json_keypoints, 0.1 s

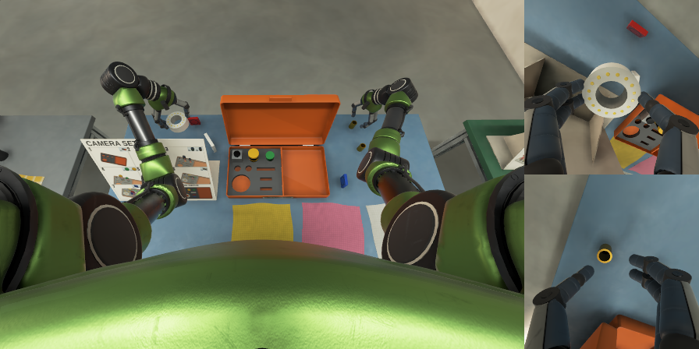R 668 -453 80, -1 0 -100, -82 -57 1, 49, tips 0 -34 145, 12 33 147, -12 32 147. L 576 338 203, 0 0 -100, 47 -88 0, 72, tips 0 45 145, 12 -44 146, -12 -44 146. Base. Head 0 69. Camera 92 -1 854, 36 0 -93, 0 -100 0
{"right": {"points": [669.1, -452.8, 199.8, 696.0, -432.8, 79.5, 639.2, -472.5, 80.1], "thumb": [0.0, -33.9, 145.4], "index": [11.5, 32.6, 146.6], "middle": [-11.5, 32.5, 146.8]}, "left": {"points": [575.5, 338.5, 322.9, 597.2, 297.6, 203.1, 553.9, 378.6, 202.8], "thumb": [0.0, 45.1, 145.1], "index": [11.5, -43.9, 146.5], "middle": [-11.5, -43.9, 146.5]}, "base": [0.0, 0.0, 0.000], "head": [0.000, 1.199]}

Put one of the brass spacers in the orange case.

{"right": {"points": [680.1, -453.1, 190.5, 708.4, -434.1, 70.3, 651.2, -473.2, 70.6], "thumb": [0.0, -34.1, 145.4], "index": [11.5, 33.0, 146.6], "middle": [-11.5, 32.2, 146.8]}, "left": {"points": [575.2, 338.6, 323.4, 593.4, 304.2, 203.5, 557.2, 372.1, 203.3], "thumb": [0.0, 27.3, 143.2], "index": [11.5, -29.2, 145.4], "middle": [-11.5, -29.2, 144.7]}, "base": [0.0, 0.1, 0.000], "head": [0.000, 1.197]}
